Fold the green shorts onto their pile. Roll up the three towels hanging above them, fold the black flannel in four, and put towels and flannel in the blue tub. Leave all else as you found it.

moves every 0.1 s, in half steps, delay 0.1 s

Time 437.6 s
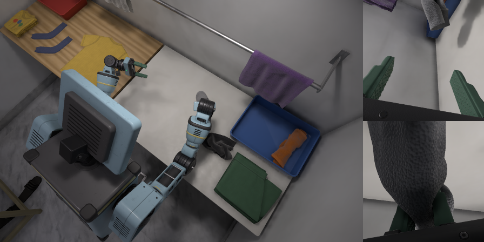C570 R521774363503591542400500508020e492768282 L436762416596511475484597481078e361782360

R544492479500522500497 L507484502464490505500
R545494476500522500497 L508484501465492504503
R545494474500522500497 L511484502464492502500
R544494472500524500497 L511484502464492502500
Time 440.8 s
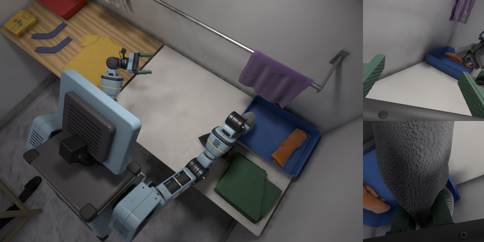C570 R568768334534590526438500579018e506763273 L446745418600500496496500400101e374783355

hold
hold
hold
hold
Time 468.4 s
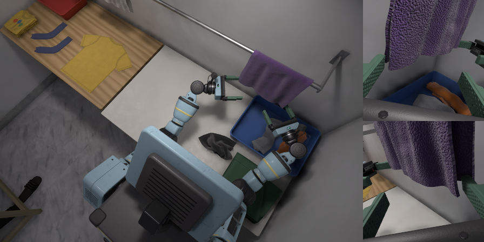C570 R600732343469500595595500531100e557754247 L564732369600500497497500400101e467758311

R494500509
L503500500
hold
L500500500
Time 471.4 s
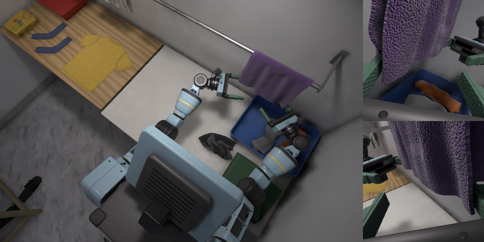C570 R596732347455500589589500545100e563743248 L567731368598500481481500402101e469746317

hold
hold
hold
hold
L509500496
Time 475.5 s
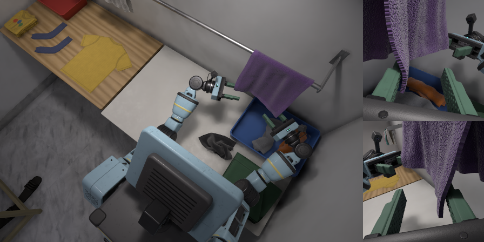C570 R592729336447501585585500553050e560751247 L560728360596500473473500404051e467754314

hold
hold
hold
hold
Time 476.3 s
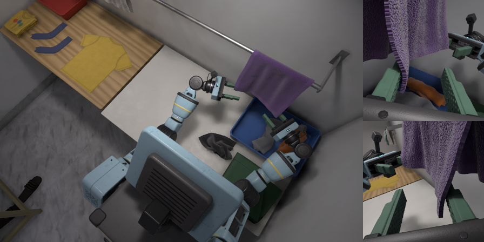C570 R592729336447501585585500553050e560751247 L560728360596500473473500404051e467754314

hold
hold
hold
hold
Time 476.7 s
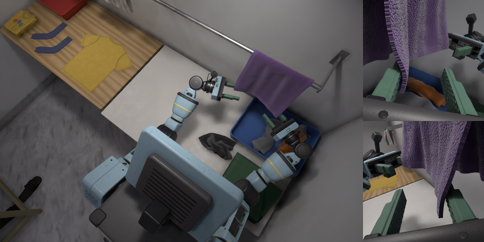C570 R592729336447501585585500553050e560751247 L560728360596500473473500404051e467754314

hold
hold
hold
hold
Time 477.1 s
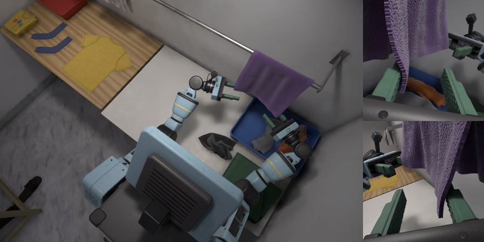C570 R592729336447501585585500553050e560751247 L560728360596500473473500404051e467754314

hold
R502498499500498500488 L498498501500500500488
R503496498500498500477 L497496502500500500477
R505494496 L497496502
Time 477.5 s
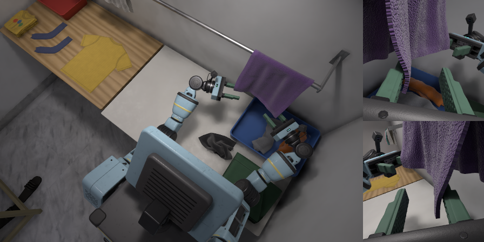C570 R592729336446501584584500554036e560751247 L560728360596500473473500404038e467754314

R502496496500500500487 L497496502500500500485
R502496496 L497496502
R503498498 L497496502
R503498498 L497498502
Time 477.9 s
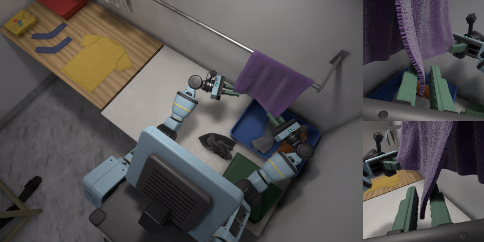C570 R592728335446501584584500554016e561750247 L559727360596500473473500404016e467754314

hold
hold
R500500500500500500492 L500500500500500500484
R500500500500500500484
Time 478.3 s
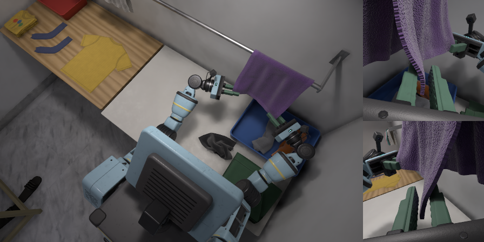C570 R593728335446501584584500554016e561750246 L559727361596500473473500404015e467754315

hold
hold
hold
hold
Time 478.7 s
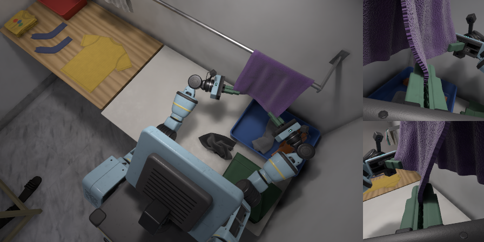C570 R593728335446501584584500554003e561750246 L559727360596500473473500404003e467754315

hold
hold
hold
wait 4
R492492486500494500500 L488494487500508500500
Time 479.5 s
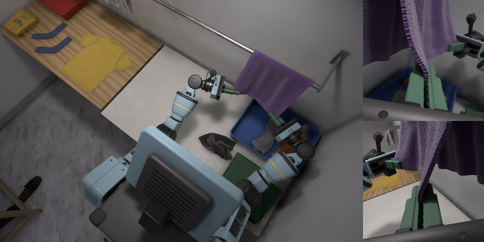C570 R593728335446501584584500554003e561750246 L559727360596500473473500404003e467754315

R484484472500486500500 L475486476500514500500
R480480465500482500500 L470482472500518500500
R479480464501482502500 L472484471499518498500
R480480465501482502500 L472484471499518498500
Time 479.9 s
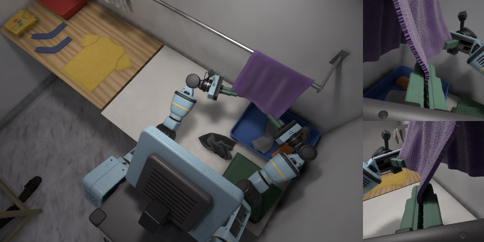C570 R590725330440501580580500560003e561750246 L555724357594500466466500406003e466754315

R480482465503482498500 L470486470502518499500
R481478467515484487500 L470480472516518491500
R480476470527484476500e513502491 L474478474531518482500
R479476471535484470500e524504482 L475476476540516476500
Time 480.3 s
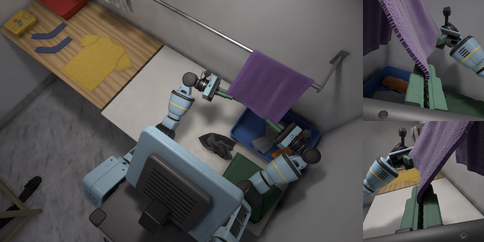C570 R585721323431500572572494569003e562750246 L549721350589499454454505411003e464755316

R482478471537484469500e528502477 L475478476541516475500
R482478471535484470500e528500477 L474476477541516475500
R480478472537484469500e529498479 L475478479541516475500
R486484481544490466500e528502477 L484486485548510470500
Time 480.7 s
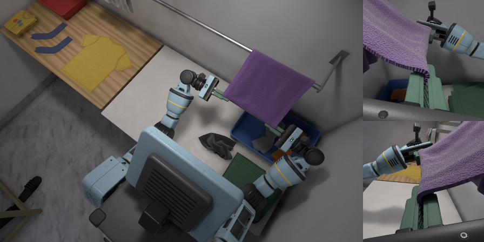C570 R581716317423500564559461571003e567751242 L543716345583499444449539424003e464753317

R495492489552496462500e517504483 L491492491553504464500
R498498494558500461500 L494496495557500459500
R498496497557500459500 L495496496557500459500
R495496496557500459500 L496496498557500459500
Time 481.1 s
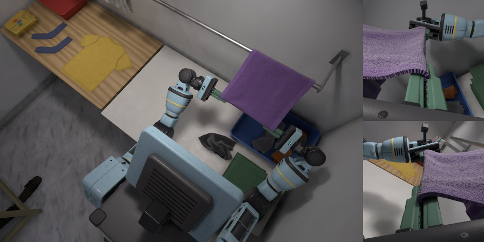C570 R579714314420500560539424552003e570752238 L541713343580500440461576448003e463753318

R496494495558500458500 L495496496557500459500
R498496494557500459500 L495498496557500459500
R498496494557500459500 L495496496557500459500
R496498495558500458500 L496494498558500458500
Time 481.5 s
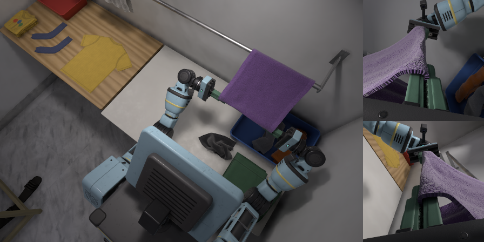C570 R578712313420500560511402515003e570752238 L540713342580500440489598485003e463754318

R496496495557500459500 L495496496558500458500
R496496495557500459500 L495496496557500459500
R498496497557500459500 L495496496557500459500
R499498498557500459500 L497496500558500461500
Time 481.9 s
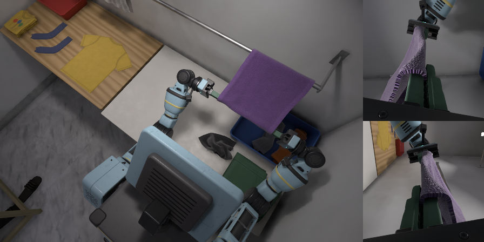C570 R577712312420500560480406474003e570753238 L539712341580500440520594526003e462754318

R499498498558500458500 L498498501558500461500
R500498500558500458500 L498498501557500459500
R500498500557500459500 L498498501558500458500
R500496500558500461500 L498498501558500458500
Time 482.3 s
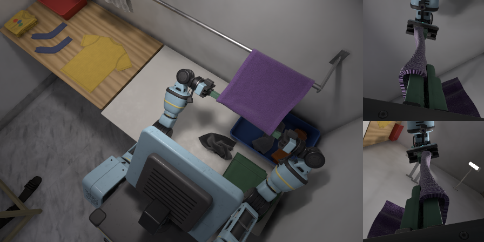C570 R577711312420500560454435439003e570753238 L538711341580500440545565561003e462754318

R500498500558500461500 L500498500557500459500
R500498500557500459500 L500498500557500459500
R502498499557500459500 L498498501557500459500
R500498500558500458500 L498498501558500458500
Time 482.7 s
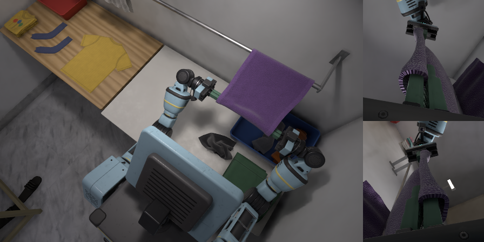C570 R576711312420500560441481421003e570753238 L538711341580500441558519579003e461754319

R500498500558500458500 L498498501558500458500
R500498500557500459500 L498498501557502459500
R500498500557500459500 L499498498558502461500
R500498500553500461500 L499498498553500461500
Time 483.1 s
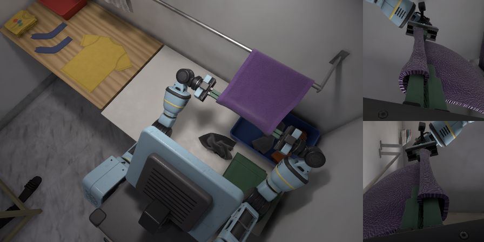C570 R576710312420500560445539426003e570752238 L538710341580500440555461574003e461753319

R499498498552500462500 L497498500552500462500
R499498498551500465500 L497498500550500464500
R499498498550500466500 L497496500549500465500
R499498498549500465500 L497498500549500465500
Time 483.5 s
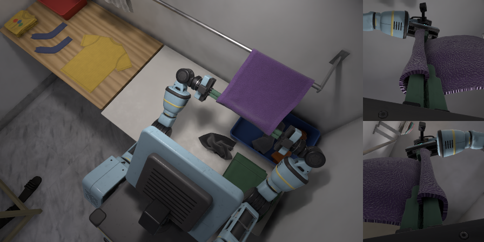C570 R576710312420500560459573445003e570752238 L538710341580500440541427555003e461754319

R499498498550500464500 L497498500550500464500
R499498498550500464500 L497498500550500464500e505500496
R499498498550500464500 L497498500550500464500
R499498498550500466500 L499498498549500465500
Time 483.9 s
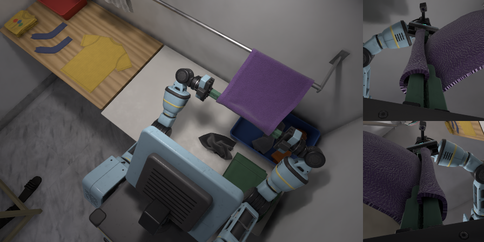C570 R576709312420500560483596476003e570753238 L537710341580500440518404524003e461754319

R500498497550500466500 L499498498549500465500
R499498498550500464500 L497498500550500464500
R499498498547500466500e494500505 L497498500547500466500
R499498498529500479500 L497500500529500479500
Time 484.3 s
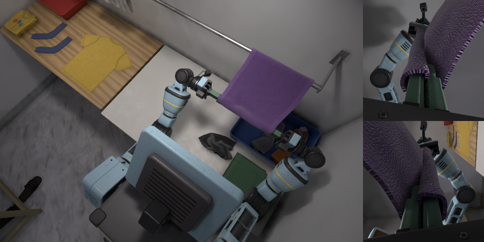C570 R575709312420500560513598516003e569753239 L537709340580500440488402483003e461754319

R499500498511500492500
L500500500
hold
hold
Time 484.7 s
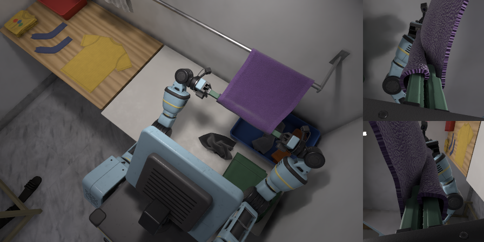C570 R575709312420500560519595525003e569753239 L537709340580500440482405476003e461754319

hold
hold
hold
hold
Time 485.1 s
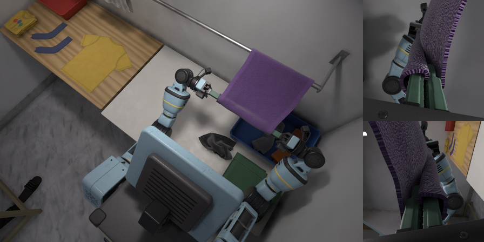C570 R575709312420500560519595525003e569753239 L537709340580500440482405476003e461754319

hold
hold
hold
hold
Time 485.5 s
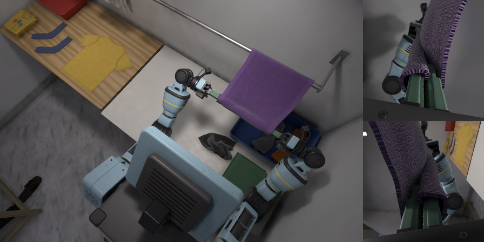C570 R575709312420500560519595525003e569753239 L537709340580500440482405476003e461754319

hold
hold
hold
hold
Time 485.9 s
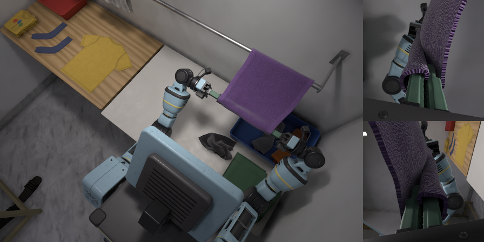C570 R575709312420500560519595525003e569753239 L537709340580500440482405476003e461754319

hold
hold
R487500482e501520487 L484500485
R473500466e501538474 L469500468
